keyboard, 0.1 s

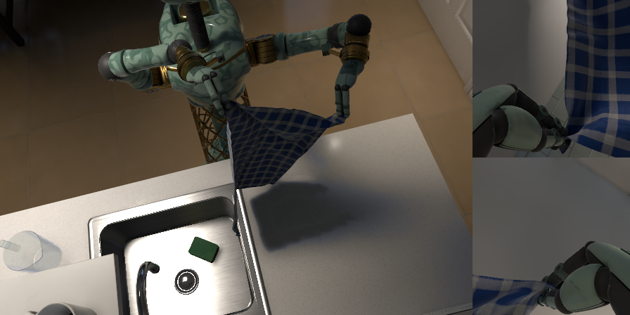R -103 696 428, 45 39 -81, 18 -92 -34, 0, tips 10 37 104, 18 39 105, 2 41 107. L 153 824 476, -1 76 -65, 33 61 72, 0, tips 11 -38 104, 19 -41 105, 3 -39 106. Camera 2182, -10 91 41, 99 11 0

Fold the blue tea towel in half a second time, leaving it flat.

R> d2 r1 w2 k1 q2 L> a10 f15 s3 i2 q2 j1
